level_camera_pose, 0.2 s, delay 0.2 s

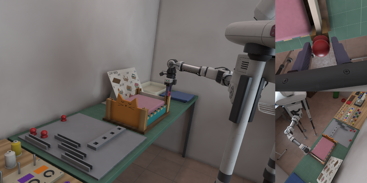R 271 394 1421, 0 100 0, 49 0 87, 42. Base. Camera 1318, 3 27 96, 99 -10 0
R568599605500600500549500587042 B500500500

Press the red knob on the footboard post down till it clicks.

R568595605500600499549501587047
